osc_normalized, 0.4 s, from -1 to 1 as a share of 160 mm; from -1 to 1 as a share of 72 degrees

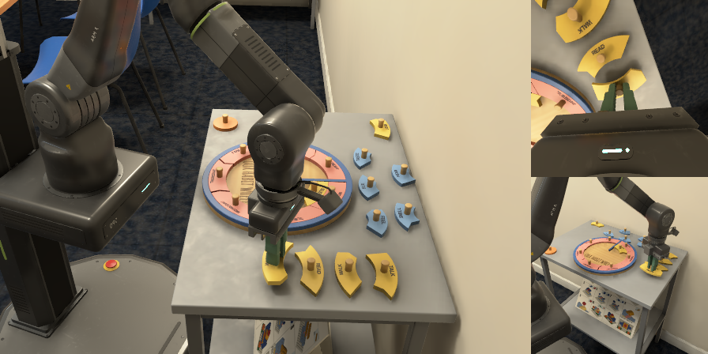R 544 -143 42, 0 0 -100, -10 -100 0, 12. Camera 747 -783 681, -27 77 -59, 94 34 2

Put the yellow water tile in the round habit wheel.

[-0.033, 0.116, 0.176, 0.001, 0.000, 0.152, 0.85]
